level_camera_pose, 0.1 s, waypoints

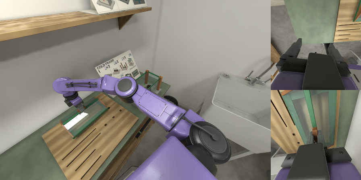R -355 540 355, -1 100 0, -79 0 62, 16. L -562 305 -65, 0 100 0, 80 0 60, 94. Base. Head -37 46. Camera 684, 0 72 70, 100 0 0
R411635339499600500421500562016 L360576234500600500580500560094 B500500500 E500500

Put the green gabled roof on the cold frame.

R419626343500600500422500562000
